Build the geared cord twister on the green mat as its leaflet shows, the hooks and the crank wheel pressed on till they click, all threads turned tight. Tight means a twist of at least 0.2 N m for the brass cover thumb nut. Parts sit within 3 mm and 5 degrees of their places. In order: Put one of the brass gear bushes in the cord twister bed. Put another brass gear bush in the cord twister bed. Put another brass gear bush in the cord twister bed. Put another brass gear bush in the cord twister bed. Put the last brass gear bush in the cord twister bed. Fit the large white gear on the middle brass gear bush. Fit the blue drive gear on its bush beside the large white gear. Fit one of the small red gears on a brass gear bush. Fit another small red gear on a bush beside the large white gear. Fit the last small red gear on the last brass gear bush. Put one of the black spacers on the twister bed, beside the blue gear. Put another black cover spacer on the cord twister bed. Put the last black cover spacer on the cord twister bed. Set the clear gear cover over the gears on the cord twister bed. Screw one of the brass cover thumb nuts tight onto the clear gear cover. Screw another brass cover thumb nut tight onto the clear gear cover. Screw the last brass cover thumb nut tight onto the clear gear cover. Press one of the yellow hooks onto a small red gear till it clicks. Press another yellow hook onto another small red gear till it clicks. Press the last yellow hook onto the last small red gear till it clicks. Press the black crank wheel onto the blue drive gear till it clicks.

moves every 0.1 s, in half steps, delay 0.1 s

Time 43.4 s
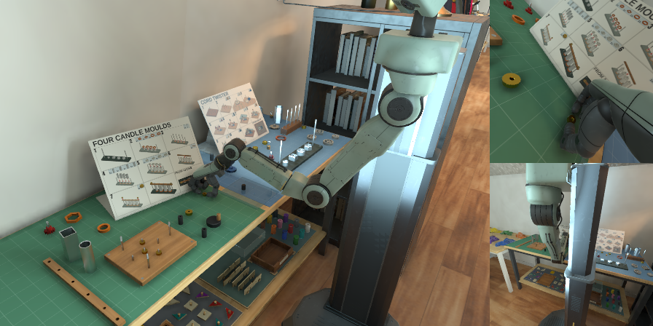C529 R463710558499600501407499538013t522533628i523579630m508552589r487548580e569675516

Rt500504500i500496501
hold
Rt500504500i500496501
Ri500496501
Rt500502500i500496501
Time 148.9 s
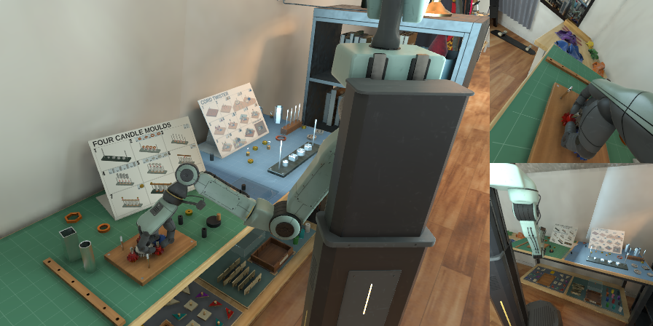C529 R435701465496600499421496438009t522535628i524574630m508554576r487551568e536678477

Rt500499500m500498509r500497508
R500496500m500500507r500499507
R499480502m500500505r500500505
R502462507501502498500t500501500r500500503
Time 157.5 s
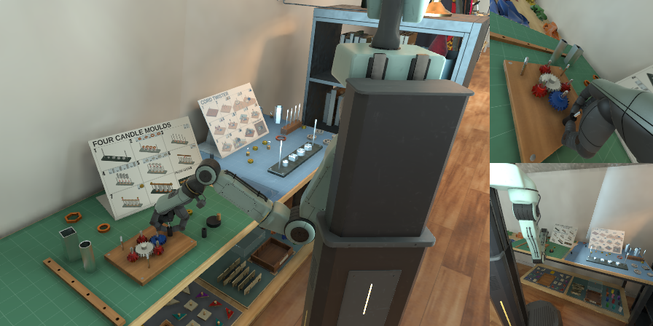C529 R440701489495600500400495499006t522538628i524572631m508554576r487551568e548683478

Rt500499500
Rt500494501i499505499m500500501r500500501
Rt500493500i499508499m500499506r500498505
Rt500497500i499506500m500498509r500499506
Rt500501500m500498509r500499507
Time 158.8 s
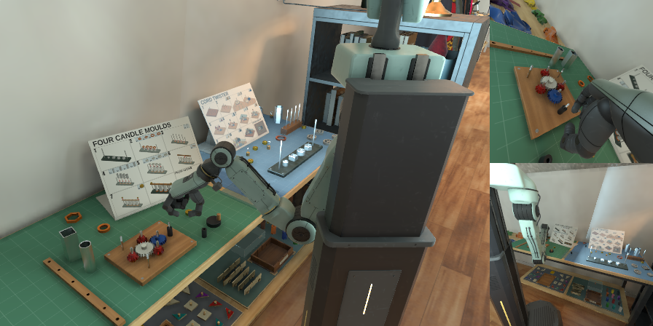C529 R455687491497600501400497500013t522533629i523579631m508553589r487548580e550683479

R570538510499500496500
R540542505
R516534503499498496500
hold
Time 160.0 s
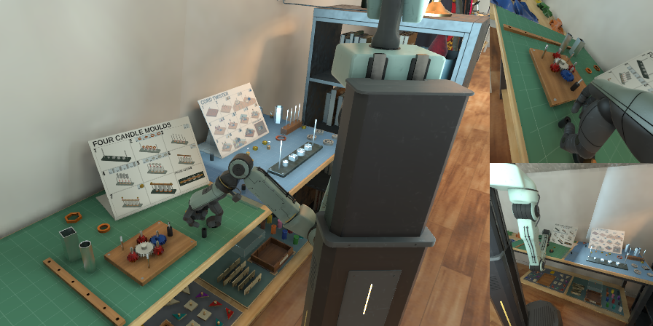C529 R469700493500600500400500500013t522533629i523579631m508553589r487548580e568687475

R500522500
R500516500
R500512500
R500508500
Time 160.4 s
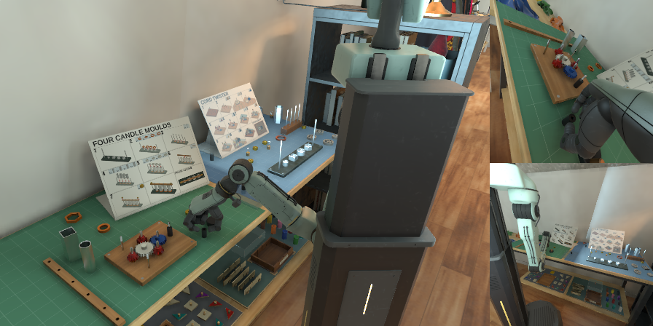C529 R469704493500600500400500500013t522533629i523579631m508553589r487548580e570687474

R500504500
hold
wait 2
Rt500503500i500496500
Rt500505500i501495500
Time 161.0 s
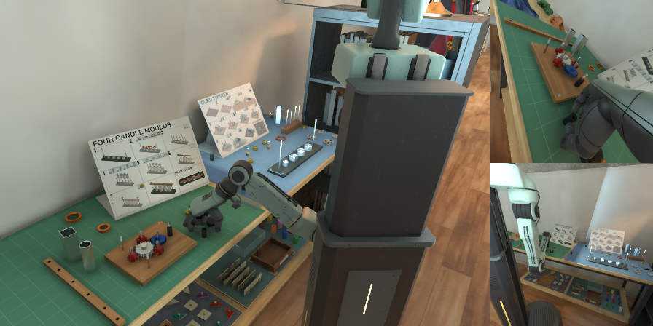C529 R469705493500600500400500500013t522533629i523579631m508553589r487548580e571687474

Ri501495500
Ri501495500
Ri500495500
Rt500497500i500499500
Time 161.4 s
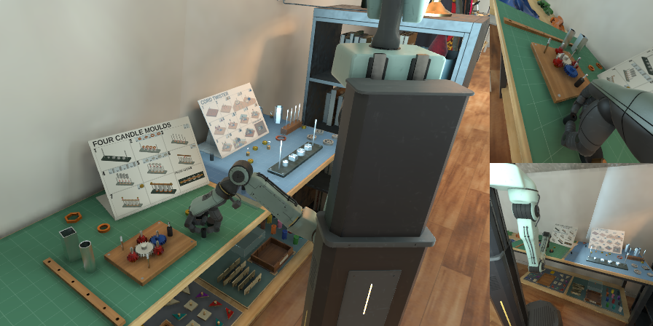C529 R469705493500600500400500500006t522538629i524574631m508553589r487548580e571687474

Rt500500499i500498499m500500499r500500499
Rt501504497i501496497m500499496r500500497
Rt501506497i501494496r500500496
Ri501495497m500500496r500500496
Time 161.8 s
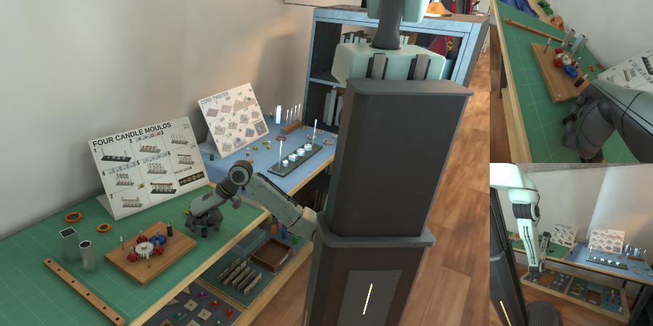C529 R469705493500600500400500500005t522537628i524571630m508553588r487548578e571687474

Rt500506499i501494498m500500496r500500497
R500498500t500505499i501495499m500500496r500500497
R500494500t500502500i500497500m500500496r500500497
R500488500i500498499m500500496r500501497
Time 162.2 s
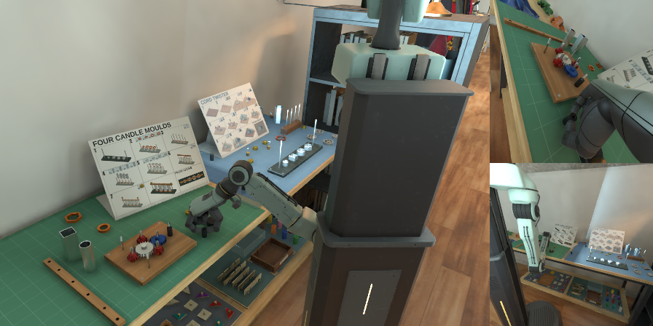C529 R469705493500600500400500500003t522539628i524571630m508552582r487548574e571687474

R499476498m500501497r500501497
R494460492r500501498
R478452475r500502499
R456454452500500500500
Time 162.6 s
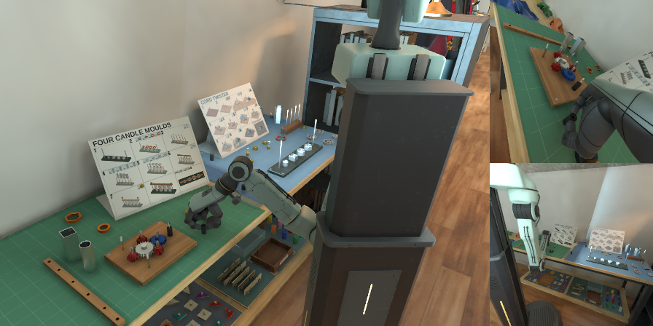C529 R468700493500600500400500500005t522538628i524571630m508553578r487549570e568687475

R440460434i501496499
R436466427t501504498i501496498m500501499r500500499
R436468425i501495498m500501498
R436468425t501505498r500501498
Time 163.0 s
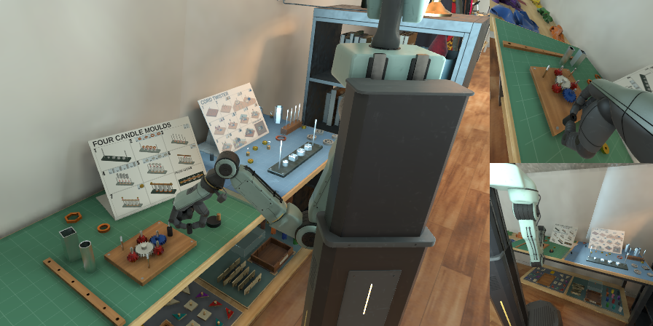C529 R456691479500600500400500500005t522538628i524571630m508553578r487551570e554685475

R434468426t500506498i501494497
R434470426
R438474428t500507498i501493497
R442480433m500500499
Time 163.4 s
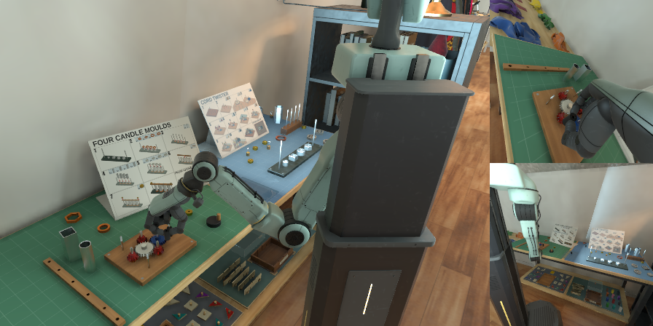C529 R441684463501600500400501500004t522538628i524570630m508554576r487552568e539680470

R455496447
R474516469
R489520488
R497510497
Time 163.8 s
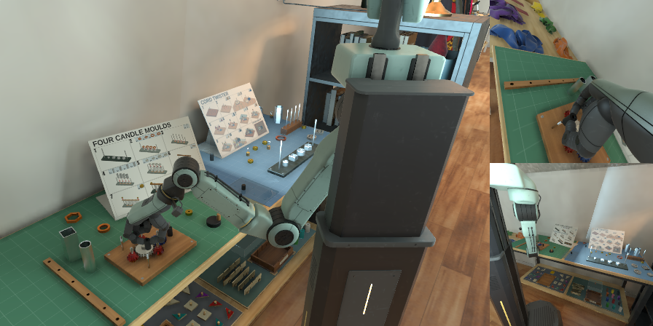C529 R431683451501600500400501500004t522539628i524570630m508554575r487552568e530676465

Rt501506498i501494498
Rt501503499i501496499
Ri501497499m500500501r500499501
R501504502499500504500m500499502
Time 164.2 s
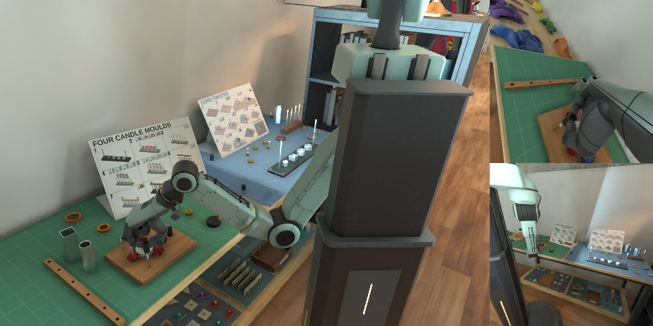C529 R431684450500600500400500500004t522539628i524570631m508554575r487552568e531676465

R503508503500500506500t500503499r500499502
R504508501500500506500i500496498m500500502
R502508499
R500508500
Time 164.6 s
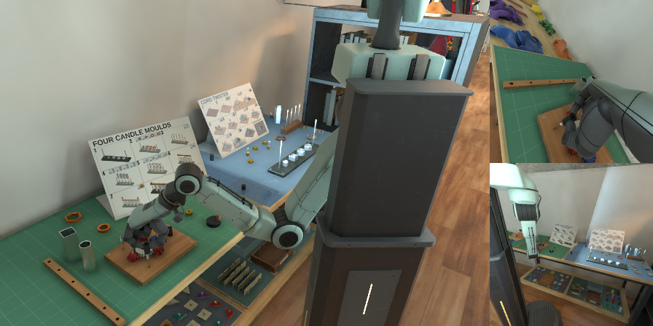C529 R431686451497600500400497500004t522538628i524571631m508553578r487551569e534677465

R500508500
R500508500
R500506500
R500510500
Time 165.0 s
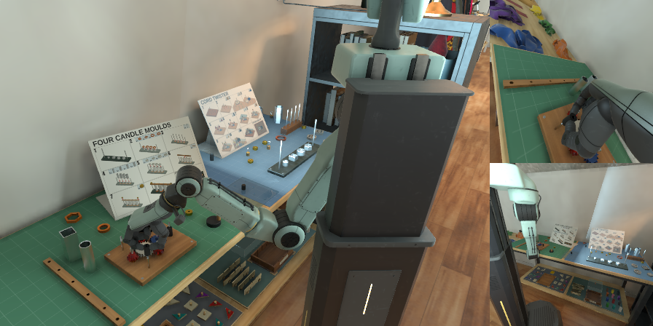C529 R431688451496600500400496500005t522538629i524571631m508554578r487551570e535678465

R502520501
R502526501
R500526500
R500526500
